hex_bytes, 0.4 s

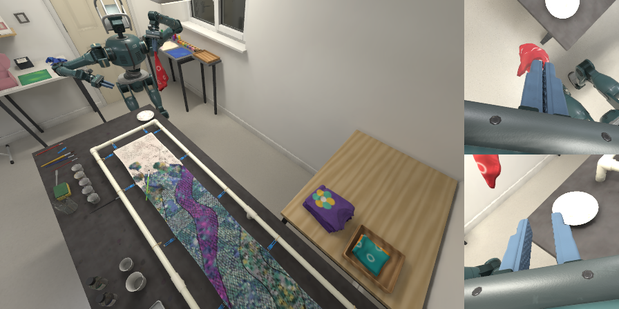R -918 812 1362, 92 40 0, 1 -1 -100, 24. L -564 594 1523, -11 91 -41, -97 0 24, 2. Base. Camera 1830, 3 76 64, 100 -3 0

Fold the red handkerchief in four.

800800800800800800C82800800800800800800F9E770A31855
